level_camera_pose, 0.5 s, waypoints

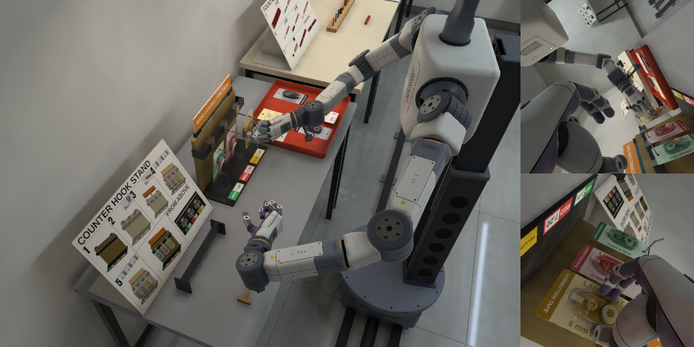R -28 1050 1226, -90 20 38, -39 1 -92, 37, tips 14 21 124, 23 73 125, 6 73 125, -10 43 56, -22 42 51. L -13 965 783, -45 18 87, -89 0 -46, 49, tips 15 -15 124, 24 -79 125, 6 -80 125, -10 -40 66, -22 -39 60. Base. Camera 1182, 0 72 69, 100 0 0
R493762556410520538461501408037t500500500i500500500m500500500r500500500l500500500 L497741446455518587411500454049t500500500i500500500m500500500r500500500l500500500 B500500500

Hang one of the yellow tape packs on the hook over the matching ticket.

R487763559408508538462501407023t502524494i499488497m500487496l501500500 L497741446455518587411500454050
